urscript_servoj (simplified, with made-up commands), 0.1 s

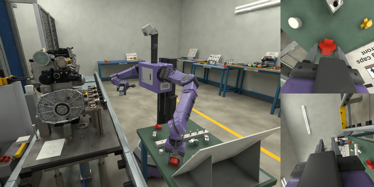R joints 70 25 91 115 -26 36 -12, 460 175 267, 51 86 0, 0 0 -100, 26. L joints 116 79 28 59 95 74 -14, 392 700 17, 0 0 -100, -59 81 0, 59. Torso joints 666. Base. Camera 833 1157 587, -46 -84 -30, -88 48 -2
right: servoj([1.2239, 0.4278, 1.5940, 2.0141, -0.4556, 0.6234, -0.2119])
right: rq_move(184)
left: servoj([2.0303, 1.3822, 0.4852, 1.0224, 1.6503, 1.2932, -0.2461])
left: rq_move(95)
set_torso([0.666])
set_base([0.000, 0.000, 0.0000])

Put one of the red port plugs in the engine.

left: servoj([2.0264, 1.3813, 0.4864, 1.0212, 1.6543, 1.2884, -0.2462])
set_base([0.000, 0.000, -0.0006])
